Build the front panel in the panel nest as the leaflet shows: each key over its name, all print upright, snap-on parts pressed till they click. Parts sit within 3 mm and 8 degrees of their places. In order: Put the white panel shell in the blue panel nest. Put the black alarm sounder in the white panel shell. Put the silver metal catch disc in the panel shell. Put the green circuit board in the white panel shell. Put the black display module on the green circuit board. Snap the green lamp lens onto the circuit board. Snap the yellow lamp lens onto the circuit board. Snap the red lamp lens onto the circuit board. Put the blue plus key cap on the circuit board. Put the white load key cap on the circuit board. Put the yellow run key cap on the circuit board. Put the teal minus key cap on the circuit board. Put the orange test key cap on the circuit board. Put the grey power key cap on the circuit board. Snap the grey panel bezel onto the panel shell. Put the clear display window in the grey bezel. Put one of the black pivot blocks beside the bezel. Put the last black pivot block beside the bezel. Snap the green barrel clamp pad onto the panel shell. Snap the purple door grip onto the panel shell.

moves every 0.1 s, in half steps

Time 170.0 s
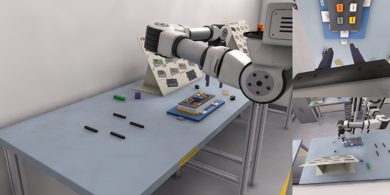C520 R575588532500600499409500541047e513527470

R584504596502478500500
R572514582502480500500
R556522564502484500500
R533526539502490500500
R516524520
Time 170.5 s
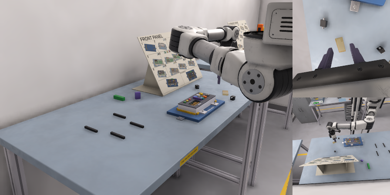C520 R594591552500600500403500524047e533531485

R505516507
R502506502
R500500500500500500500
R498500500
hold
hold
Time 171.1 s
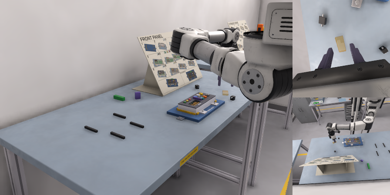C520 R594593553500600500403500524047e534532485

R502514502
R505528505
R505538505
R502538502
R500528500
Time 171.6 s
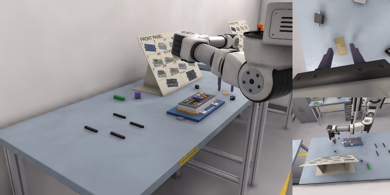C520 R595600554500600500403500524047e535536486

R500518500
R500508500
hold
R500500500
R500500500500500500460
R500500500500500500460
R500500500500500500460
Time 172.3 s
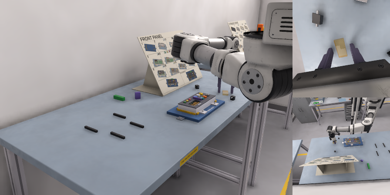C520 R595602554500600500403500524047e535537486

hold
R500500500500500500460
R500500500500500500471
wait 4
R500478500
R498458500
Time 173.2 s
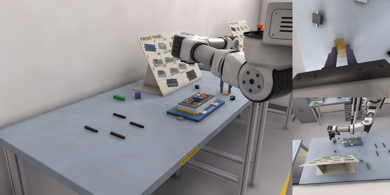C520 R595602554500600500403500524024e535536486

R489442489500502500500
R477442473500506500500
R455448446500510500500
R436460421500516500500
R420478403500518500500
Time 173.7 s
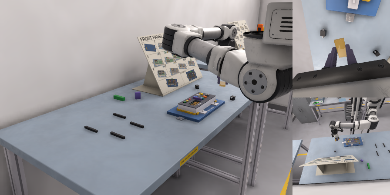C520 R586588544500600501405499531024e523528478

R415490396498520500500
R411498392498522500500
R411500390498522500500
R411500390498522500500
R413500392498522500500
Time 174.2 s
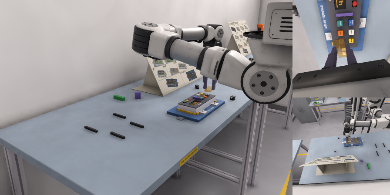C520 R564587517500600501412499548024e499526453

R416502398500520500500e437510381
R425506408500518500500e448512384
R445508430498514500500e467510413
R465510455498510502500e481508445
R482506480e491510477
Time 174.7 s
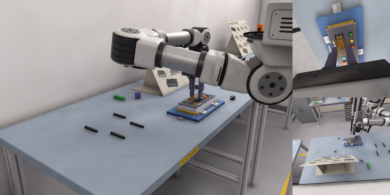C520 R548588497500600500420500560024e488528429

Re497502492
hold
hold
R502510502
R502518502
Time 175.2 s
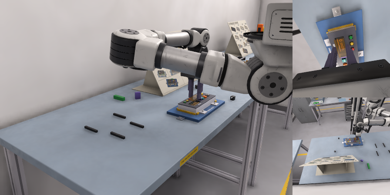C520 R547589496499600500420499560024e488529428

R502518502
R502512500
R500510500
R500508500
R500508500
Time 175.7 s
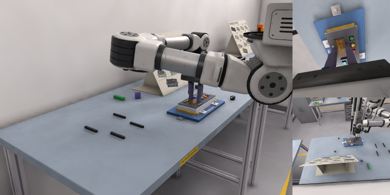C520 R547592496499600500420499560024e488530428

R500508500
hold
hold
hold
R500508500
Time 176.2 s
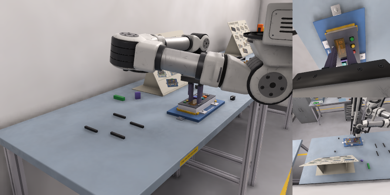C520 R547593496499600500420499560024e487531429

R500512500
R500516500
R500520500
hold
hold
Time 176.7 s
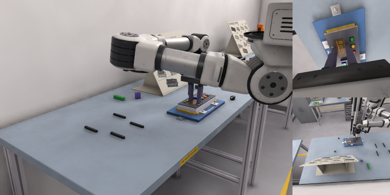C520 R547594496499600500420499560024e487531429

R500510500
R500504500
R500502500
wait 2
R500502500500500498514
hold
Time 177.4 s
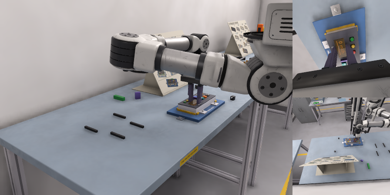C520 R547594496499600500420500560024e487531428

hold
R502502500500500500500
hold
hold
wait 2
R498488502
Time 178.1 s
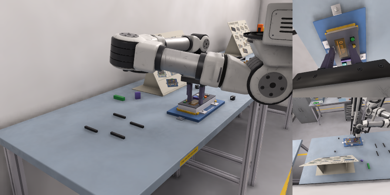C520 R547594496499600500420500560038e487531428

R499476504
R502470516500504500500
R506474533500508500513
R512484566500516500500
R520494595500524500500
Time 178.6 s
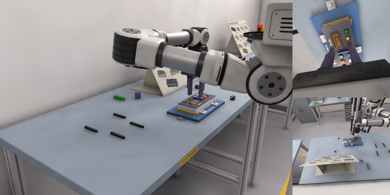C520 R549588503500600500423500564038e490529434

R525502618500528500500
R526504628500530500500
R527502633500532500500
R527502633502534500500
R527502633502534498500
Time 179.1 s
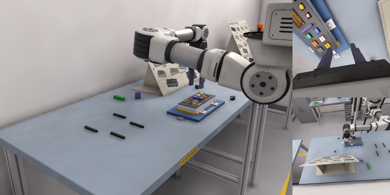C520 R555588535500600499443500582051e504531461

R527504635502532498500
R527504635502532500500
R525506630502532500500
R522514610500526500500
R517522585502520500500
